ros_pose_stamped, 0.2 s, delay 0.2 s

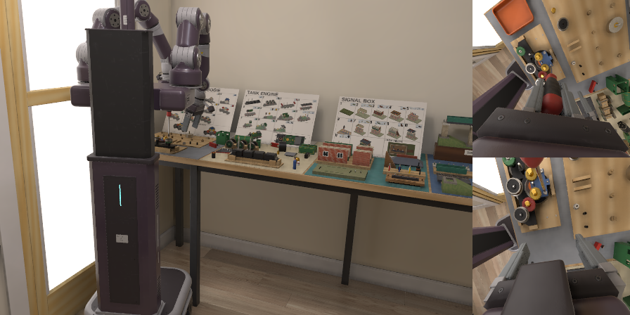R 367 -145 113, 9 29 -95, 96 -30 0, 94. L 405 -34 206, -1 0 -100, 58 -81 -1, 30. Base. Camera -1618 -545 507, 96 8 -26, 9 -100 3
right_pose: {position: {x: 0.3671, y: -0.1451, z: 0.1128}, orientation: {x: -0.796, y: -0.586, z: -0.122, w: 0.092}}
right_gripper: {position: 0.0940}
left_pose: {position: {x: 0.4053, y: -0.0336, z: 0.2062}, orientation: {x: -0.953, y: -0.304, z: 0.006, w: 0.003}}
left_gripper: {position: 0.0303}
base: {forward: 0.0000, left: 0.0000, turn_left: 0.000}

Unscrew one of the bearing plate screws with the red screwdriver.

right_pose: {position: {x: 0.3670, y: -0.1451, z: 0.1128}, orientation: {x: -0.796, y: -0.586, z: -0.122, w: 0.093}}
left_pose: {position: {x: 0.4055, y: -0.0337, z: 0.1972}, orientation: {x: -0.915, y: -0.403, z: 0.002, w: 0.004}}
left_gripper: {position: 0.0206}
